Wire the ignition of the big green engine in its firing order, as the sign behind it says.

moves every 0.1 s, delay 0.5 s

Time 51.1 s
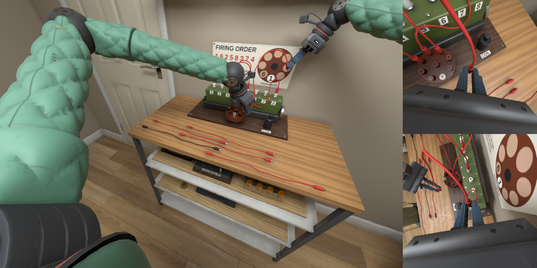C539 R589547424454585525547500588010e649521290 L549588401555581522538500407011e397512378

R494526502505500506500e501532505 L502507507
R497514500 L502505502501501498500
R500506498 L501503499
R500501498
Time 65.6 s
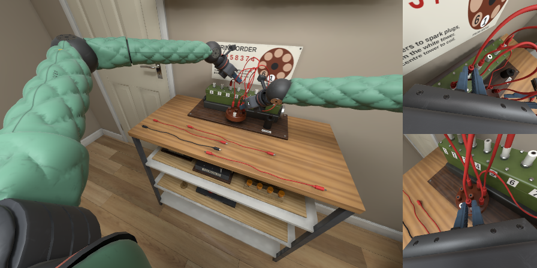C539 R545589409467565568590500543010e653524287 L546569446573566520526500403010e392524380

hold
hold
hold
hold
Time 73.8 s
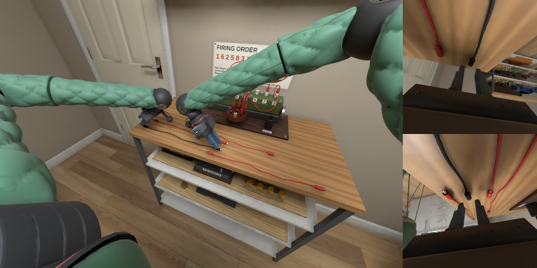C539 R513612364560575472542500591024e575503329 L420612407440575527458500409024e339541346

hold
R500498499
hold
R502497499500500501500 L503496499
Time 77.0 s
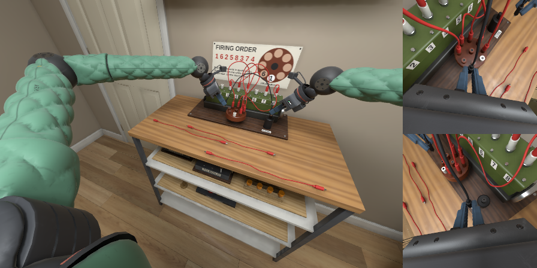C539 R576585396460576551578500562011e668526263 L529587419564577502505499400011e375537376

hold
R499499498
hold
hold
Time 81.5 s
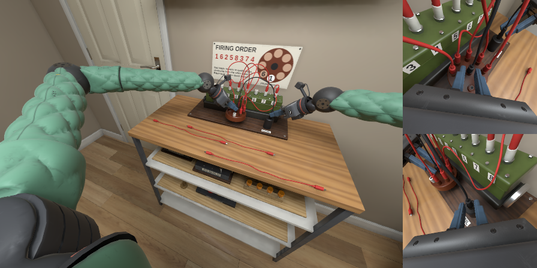C539 R581593400456565562581500558021e671533259 L539595419576564507509500400022e376543377

R505487475485494487500 L469479493499507519500
R502492477485494487500 L469482494501507520500
R499495479486495487503e485477518 L470486494501507519503e510480501
R497500480486495486500 L470490495501507519500
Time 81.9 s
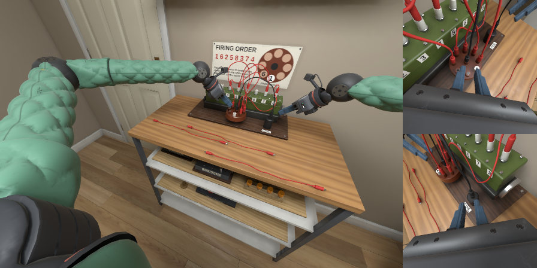C539 R586583389460576551578499562021e672525253 L528585415565576502503501400022e372535374

R495504482487495486506 L470495495502507519506
R493509485487495487500 L472502495503507519500
R491511486488495487504 L474507494503507519503
R490513486488495486500e477486532 L476512494503507519500e514489505
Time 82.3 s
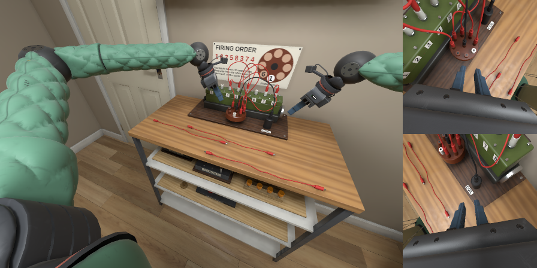C539 R587578380471591531573500569021e668516255 L515577413544590497493501400022e372527372

R488515485488495486503e474484533 L476515493504507519504
R488516485489495486500e473488534 L477517493504507519500
R487517484489495486500e473492535 L478519493505507518500
R487518485489495486500 L481520494505507518500
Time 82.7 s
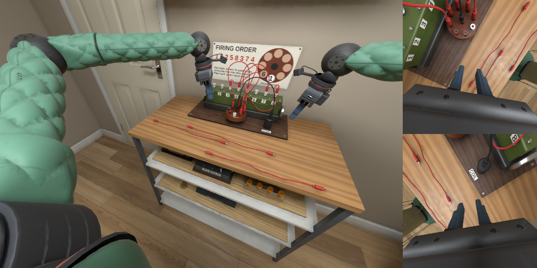C539 R585581373487598512568500574031e662508264 L504577411519598497483501401031e373522372

R487518485489495485500 L481522494506507518500
R488518485490495485500 L482522495506507518500
R488516485490495485500 L483520495506507517500
R489514486491496486500e467497533 L486517496506507516500
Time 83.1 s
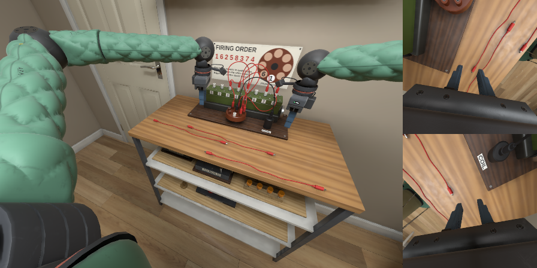C539 R580587368506600495562500578034e652501275 L494583409493600502474500404035e377518372

R491512488492496487500e467498531 L487516496507506515500
R492510490493496488500e471500527 L489513497506505513500
R494509491494497490500e474503525 L492511497505505512500e519497507
R495507493495498491500 L494509498505504510500e518497507
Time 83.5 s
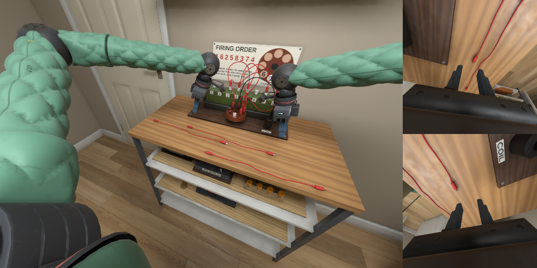C539 R575595362528594481557500583034e641499288 L486593408470595512464500407035e382517374

R496506494495498492500 L495507498505504509500
R496507495496497493500 L496508498504503507500
R495508496497498494500 L497509497503503506500
R497506497498499495500 L499507497502502504500
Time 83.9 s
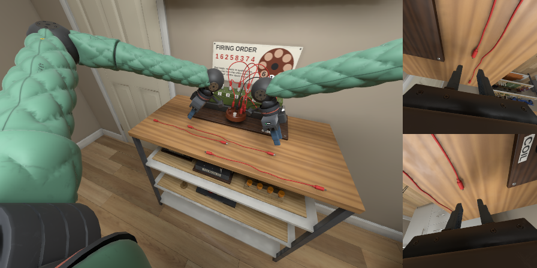C539 R571600358545585473552500586034e629496298 L481600407453585523456500410035e387516376

R499504499 L501503498
L501500498501500501500
hold
hold
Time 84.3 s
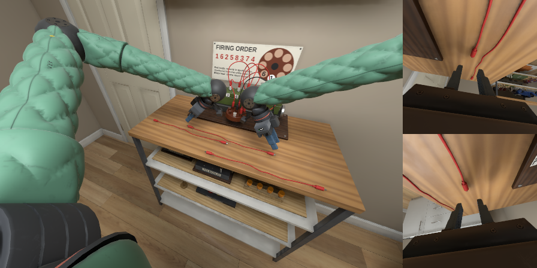C539 R569604356555578470549500587034e622496304 L478604407445578531452500413035e392515378

hold
R499506499500500500490 L500506500500500500490
R499515499 L500514500500499500500
R500519499 L500519499
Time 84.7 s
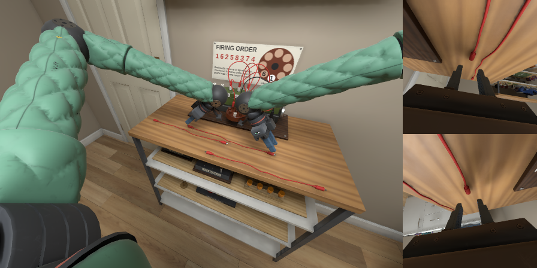C539 R569606356558575469548499587034e621497305 L479606406443575533450500413035e394515378

R501518499500500501500 L501517499
R500511499 L501511498e508506505
R500505499 L501504498
L500500498
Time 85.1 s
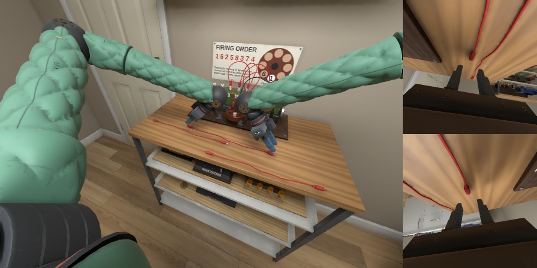C539 R568607356558575469548499588034e621499307 L478607406443575533450500413025e394517379

hold
hold
R501499499500500500476 L501498499500500500476
L501498499
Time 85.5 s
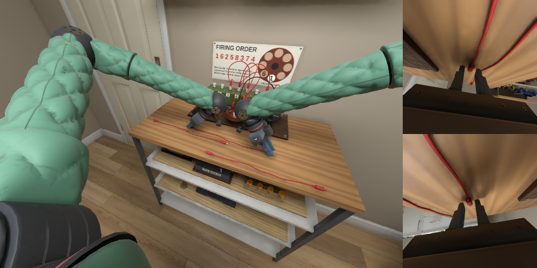C539 R568614356557576468548500587024e621503308 L478614406443575532451500413025e396519380

hold
hold
hold
hold
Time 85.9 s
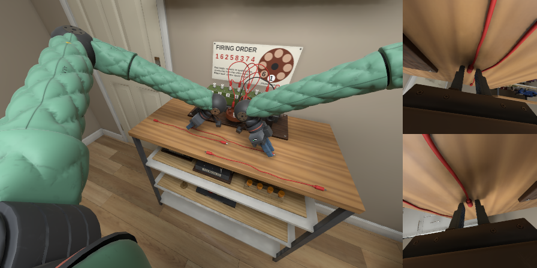C539 R568614356557576468548500588024e621503308 L478614406443575532451500413025e396519380

R500498499 L501497499
R498491500502502503500e501500499 L501490502498498497500
R496484502504504506500 L502481506496497494500
R493481505506507510500 L502477512495494489500
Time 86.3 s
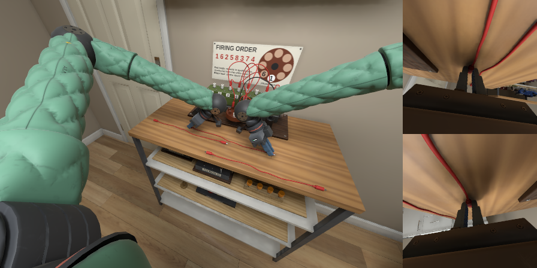C539 R568614356557576468548500587010e621503308 L478614406443575532451500413011e396519380

R491483507507509513500 L503479516494493487500
R489486510509510514500 L504481520493492485500
R489488512510511514500e519507489 L505482522494492484500
R487488513511510514500 L505482523494491484500
R485487513512510514500 L505481524495492484500
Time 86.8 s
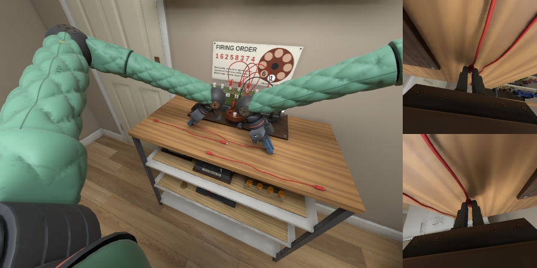C539 R567610357550581469553500585010e624501305 L479609409448581526455500411011e391518378

R485488514512510513500 L506480525495492483500e491507497
R484488516512510512500 L507479525496491483500e493506498
R483487518512510512500 L508479525496491483500e496507500
R480486521513510512500 L510478527497491483500
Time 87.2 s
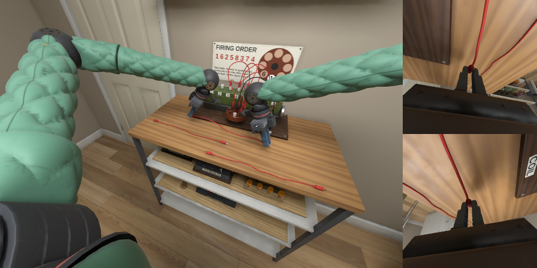C539 R562605363529593475565500576010e632502299 L481602418464593513466500406011e382521375

R480487523514510511500e503506500 L512478527497492483500
R479486526514510511500e501506502 L515476526498492482500
R479485528514510510500e498506505 L517477524498492482500
R478486529515511510500e497507507 L519476522499491482500
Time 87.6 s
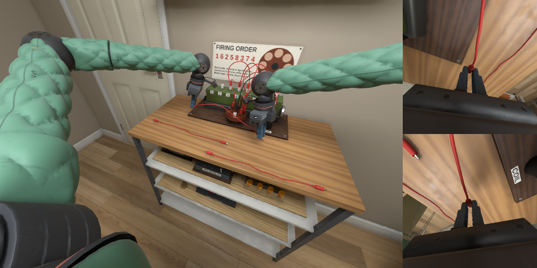C539 R555600370510599489575500566010e638504294 L484594429486599503477500403011e377523373

R479487531515511509500e494505509 L522477520500491483500
R481487532515510509500e493505510 L524477518500491483500
R483487533516510508500 L527479515500492483500
R485488532516510507500 L527480513501492483500
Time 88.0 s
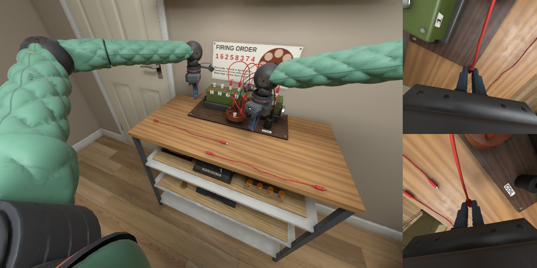C539 R547595380495600508584500555010e639504293 L489586440511599498489499401011e376526373

R486489531516510506500 L528481511502492483500
R488490531516511506500e487501512 L527482510502491483500
R491492530516511505500 L528483508502491484500e507507505
R494493528516510504500 L527485506502492485500e507507505
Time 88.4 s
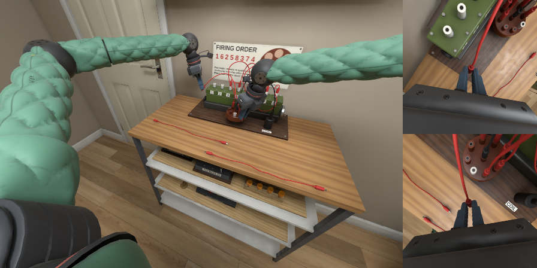C539 R539590394486594530591500542010e637504295 L499577448534594500501499400011e376528374

R495494525515509504500 L526487505503493486500e508507506
R498496522513508503500 L522491505503494487500
R499499518512507502500 L519494504503494489500
R500501515510507502500 L517497503502495491500
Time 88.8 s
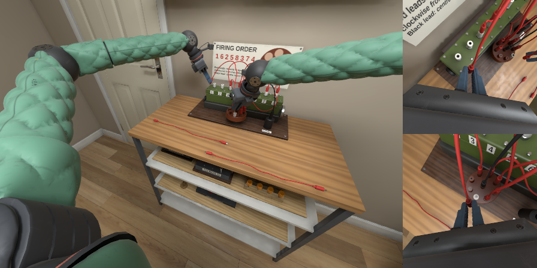C539 R534587407485584552596500528010e633502298 L510571452554584507513500401011e377530375

R500504513509506501500 L516502502502496493500
R501508512507504501500 L514505501502497494500
R501507507504502500500 L508505500501498496500
R501503503e495508507 L503502499
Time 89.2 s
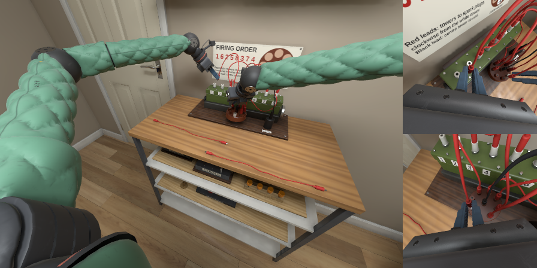C539 R533586417489573568599500516010e630505302 L519567455568572515522500403011e377533375

R500499499e495503505
Re496504505 L500498498
hold
hold
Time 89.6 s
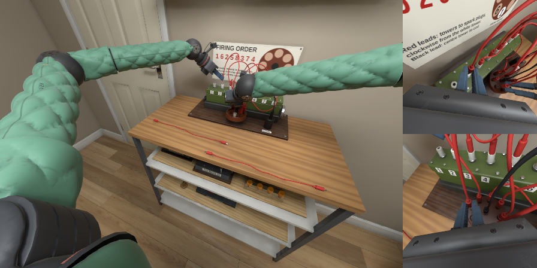C539 R533589422493566575600500510010e630511305 L525569456573566520527500404011e378535376

hold
hold
hold
hold
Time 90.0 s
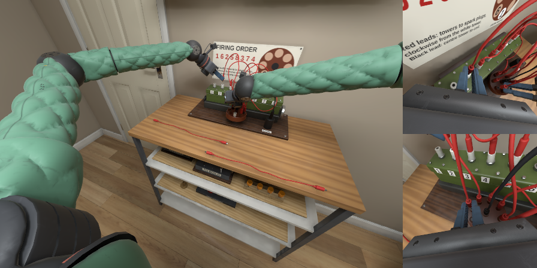C539 R533589423493566575600499510010e629510305 L525570456573566520527499404011e378535376

R500500498501500501500 L501499498501500500500
R501502498 L501501498
R501504498 L501504498
R501505499 L501506498
R500507499 L500507498
R500508499 L500508498e506505504
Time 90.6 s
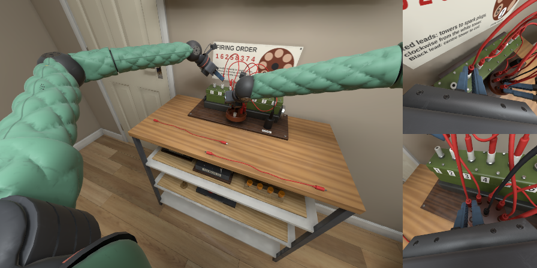C539 R532589423493566575600499510010e629511305 L525570456573566520527500404011e378535376

R500510498 L501510498e506506504
R500513499 L500513499500500500500e506507504
R500517499e496514508 L501519499
R500520499e495512508 L501523499
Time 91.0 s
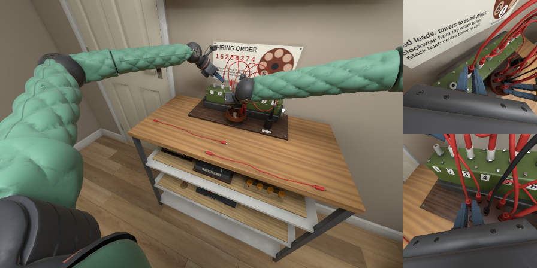C539 R533592422492565575600500510010e630513306 L525572456573565520527500404011e378537376

R500521499e495512508 L501525499
R500523499e496512507 L501527499
Re495511507
hold
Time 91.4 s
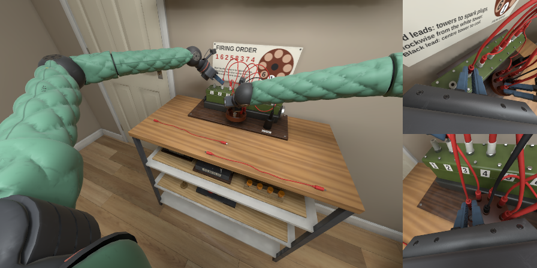C539 R533595423493564577600500510010e630516308 L525575457574563521527501404011e377538377

R500517499 L501518499
R500511499 L501511499
R500504499 L501504499
R500498499 L501498499
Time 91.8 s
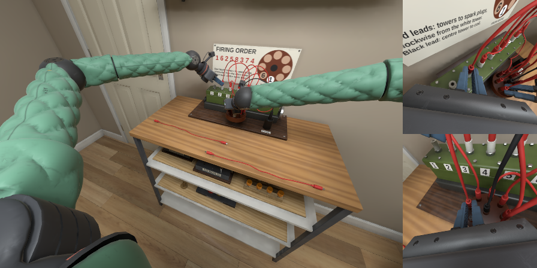C539 R533596425493561579600500509010e631519311 L525576459576560523527502404011e377540379

R500497499 L501496499
hold
hold
hold
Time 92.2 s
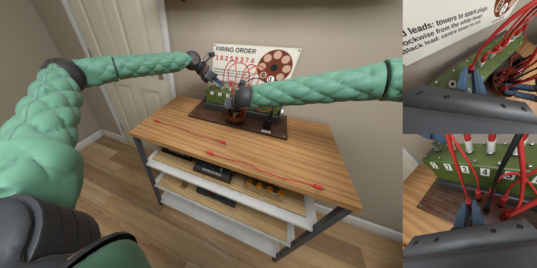C539 R533595424492563577600500510010e630517309 L525576458575562521526500404011e378539379

hold
R500498498501500500511 L500498499501500500511
R500499498 L500499499
R500500499 L500500499
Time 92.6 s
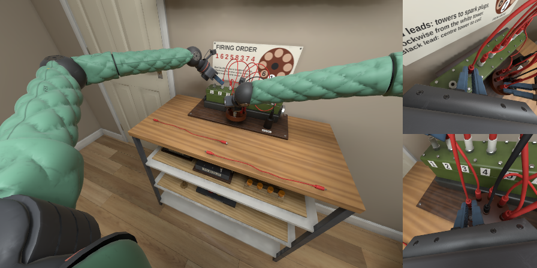C539 R533595423493565575600500510010e630515307 L525575456573565519526499403011e378538377

R500500498e497503504 L500500498
R500495493499499500500e498498501 L496494497
R499487485498498500500e500491496 L490486496500501502500
R496479475494496499500e500479491 L481477496499504506500
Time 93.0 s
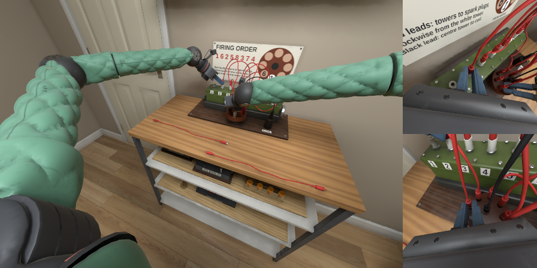C539 R533595422493565576600500510010e630515307 L525576456573566519526499403013e378538376

R494473466489493498500e498469487 L474471495498506510500
R494471464485491498500e496466486 L471470496497507513500
R496472465483490497500 L470473496497508515500
R500473467483490496500 L471478495497509517500
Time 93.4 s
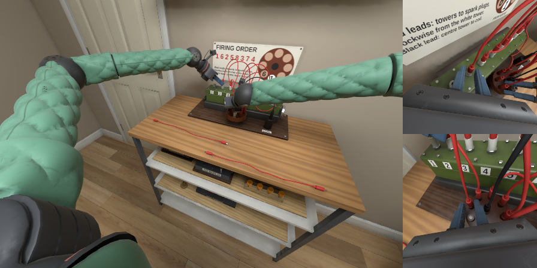C539 R532594421492566575599500510021e630513305 L523575456573565520526500403022e376537375

R503474468483490495500 L469483494498509517500e511483502
R505475469483489495500 L467488491498509518500
R505479470483489494503 L464492488499508518503
R503484472483489494500 L462500485499508518500
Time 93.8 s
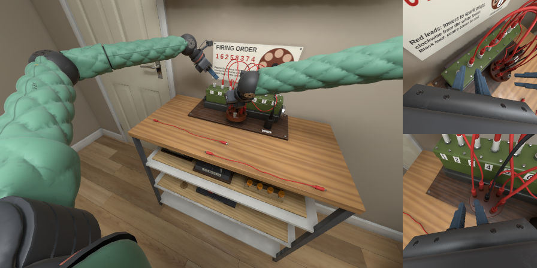C539 R530584408487577563598500520021e631498298 L513564455564576512518500402022e375531374

R500490474483489493506e492502509 L460506483499508518503
R497498477484489492500e486502515 L460514482500508519500
R494503479485489491503 L461517481501508518503
R492509481485489491500 L461521480501508518500e492499495
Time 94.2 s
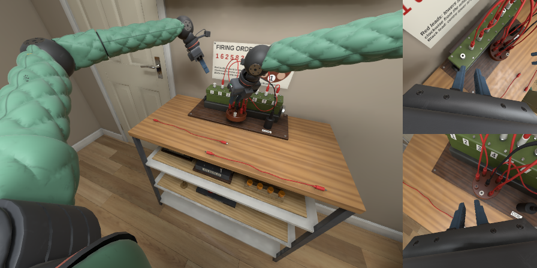C539 R531574396485590542594500534021e632492292 L500558452545589503505500400022e375524372

R491513483486490491504 L462524480501508518504e492501495
R490518484486489490500 L463526479502508518500e491503495
R491520486486490489500 L463527480503508517500e490506495
R491522487487490489500 L464527480503508517500
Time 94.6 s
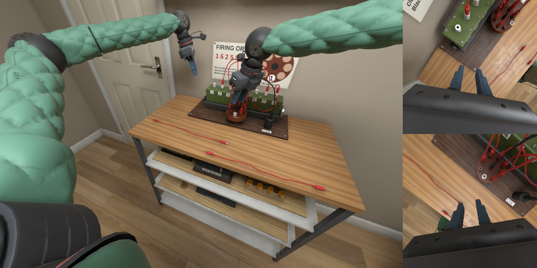C539 R531572387490598518588500548030e629492295 L483562446522598499494500400031e370523369

R491524489487489489500 L464528481504508518500
R493524490488489488500 L465528481504508518500
R494524491488489487500e461512527 L465527482504508517500
R496523492489490487500e461511525 L466526483505507517500e490508494
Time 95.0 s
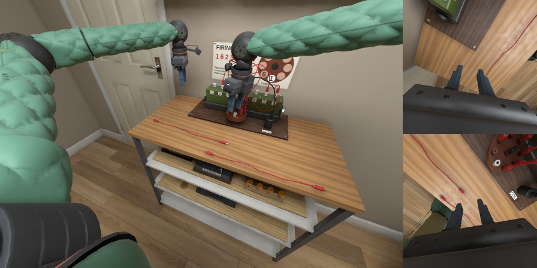C539 R527578380502600497579500561034e619493304 L468573439498600501483500402035e364523365

R497523493490489487500e460514525 L466526483506508517500e490507494
R498521495490489486500e461515524 L468524484506508517500
R499520496491490486500e461515522 L470523485506508516500
R499517497492491488500 L474520487506506514500
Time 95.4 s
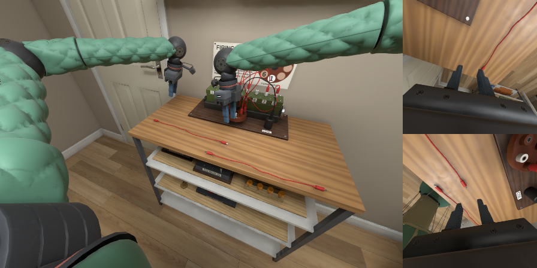C539 R523588376520596481569500572034e607497314 L453585432474596508471500404035e358527361

R499514497494493490500 L480517489505505511500
R499512498496494492500 L486515491504504508500
R499512499497495493500 L490514492503504507500
R499508499498497496500 L495508495
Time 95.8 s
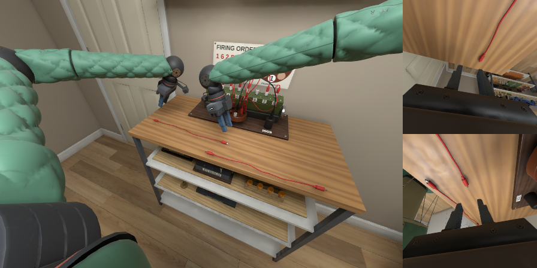C539 R522597374541587471557500582034e593500322 L439596426454587520461500408035e352530357

R499503499 L498503497
hold
L501498498
hold
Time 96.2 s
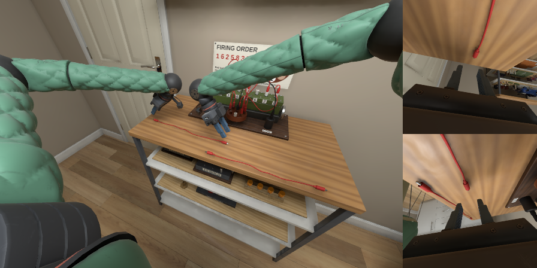C539 R522604374555578469549500587034e584503326 L431604422444578529454500411035e349533355

hold
R501507499500500500490 L500507499500500501490
R501515499e492514508 L500515499
R501520499 L501519499
